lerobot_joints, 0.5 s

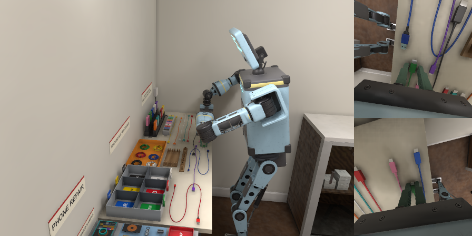R joints 66 88 -86 101 -98 61 -75, 315 -544 14, 0 -1 -100, -100 0 0, 11. L joints 72 9 -92 101 -118 89 2, 318 -31 15, 0 1 -100, 100 -2 0, 24. Torso joints 508. Base. Camera 324 1744 872, 10 -93 -35, -99 -11 3
{"right_j1.pos": 65.9, "right_j2.pos": 87.6, "right_j3.pos": -86.4, "right_j4.pos": 100.9, "right_j5.pos": -98.4, "right_j6.pos": 60.6, "right_j7.pos": -74.7, "right_grip.pos": 10, "left_j1.pos": 72.1, "left_j2.pos": 9.2, "left_j3.pos": -92.4, "left_j4.pos": 101.4, "left_j5.pos": -118.4, "left_j6.pos": 89.3, "left_j7.pos": 1.9, "left_grip.pos": 22, "t1.pos": 507.7, "forward.pos": 0.0, "left.pos": 0.0, "turn_left.pos": 0.0}

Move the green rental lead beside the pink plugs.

{"right_j1.pos": 65.9, "right_j2.pos": 87.6, "right_j3.pos": -86.4, "right_j4.pos": 100.9, "right_j5.pos": -98.5, "right_j6.pos": 60.6, "right_j7.pos": -74.4, "right_grip.pos": 24, "left_j1.pos": 72.1, "left_j2.pos": 9.3, "left_j3.pos": -92.4, "left_j4.pos": 101.5, "left_j5.pos": -118.5, "left_j6.pos": 89.2, "left_j7.pos": 1.9, "left_grip.pos": 22, "t1.pos": 507.8, "forward.pos": 0.1, "left.pos": -0.1, "turn_left.pos": 0.0}
